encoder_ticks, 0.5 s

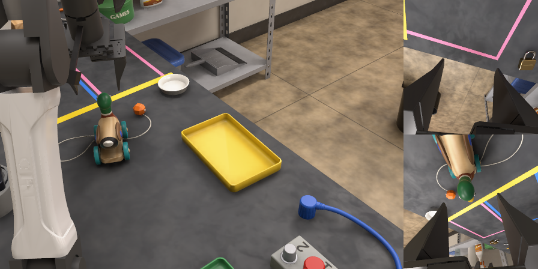R joints 63 26 69 71 88 -7, 239 57 132, 7 22 -97, -94 34 1, 75. L joints -15 19 76 83 89 -1, 370 382 147, 4 -1 -100, -25 97 -2, 75. Camera 109 -657 578, 33 70 -64, 89 -46 -4
2767,2344,2837,2858,3047,1970,75,1873,2267,2911,2993,3058,2040,75

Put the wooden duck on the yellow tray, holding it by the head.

2757,2348,2933,2754,3047,1950,75,1873,2266,2911,2993,3058,2040,75
